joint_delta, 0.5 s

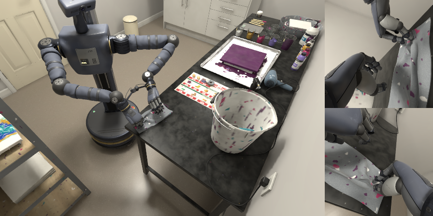R joints 78 -17 -92 59 -121 49 -134, 516 296 18, -7 14 -99, 74 67 4, 0, tips 15 39 125, 24 50 126, 6 51 126, -10 43 56, -22 42 51. L joints 93 95 -119 135 -5 -52 61, 466 417 69, 47 46 -75, -88 28 -37, 36, tips 15 -21 124, 21 -72 125, 4 -72 125, -12 -73 122, -27 -75 109. Torso joints 558. Camera 1177 351 898, -66 8 -75, 12 99 0

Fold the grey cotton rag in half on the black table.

R503503473554382518591500t502518493i498492497m500491496r500500500l501499500 L502501504501507501494500t500500500i500499500r500500500l500500500 T497
